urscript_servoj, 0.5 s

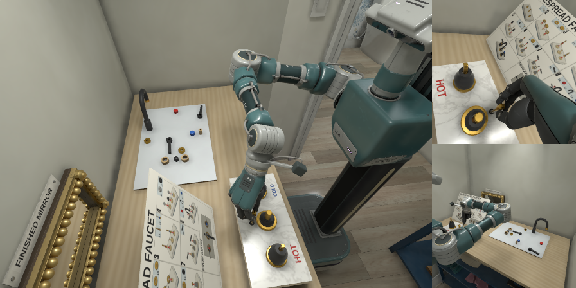R joints 99 13 -93 104 78 -61 58, 440 186 120, -19 5 -98, 74 67 -11, 5, tips 14 35 125, 24 59 126, 6 53 124, -10 41 60, -22 40 55. Torso joints 583. Base. Camera 566 456 717, -7 -67 -74, -99 12 -2
servoj([1.7318, 0.2291, -1.6248, 1.8233, 1.3675, -1.0713, 1.0127])
rq_move(241)
set_thumb([0.014, 0.035, 0.125])
set_index([0.024, 0.059, 0.126])
set_middle([0.006, 0.053, 0.124])
set_ring([-0.010, 0.041, 0.060])
set_little([-0.022, 0.040, 0.055])
set_torso([0.583])
set_base([0.000, 0.000, 0.0000])

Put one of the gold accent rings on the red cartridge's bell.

servoj([1.7311, 0.2292, -1.6255, 1.8241, 1.3660, -1.0711, 1.0133])
rq_move(186)
set_thumb([0.015, 0.024, 0.125])
set_index([0.024, 0.070, 0.126])
set_middle([0.006, 0.069, 0.125])
set_ring([-0.010, 0.041, 0.062])
set_little([-0.022, 0.040, 0.057])
set_base([0.000, 0.000, -0.0002])
